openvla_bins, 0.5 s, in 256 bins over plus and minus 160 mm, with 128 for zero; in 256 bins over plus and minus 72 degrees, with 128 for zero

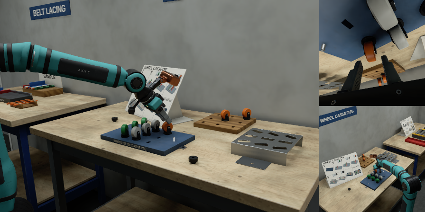R 28 56 1229, 57 69 44, -45 -19 87, 40. Camera 420, -4 -97 -23

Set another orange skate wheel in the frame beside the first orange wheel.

187 94 157 128 128 128 92
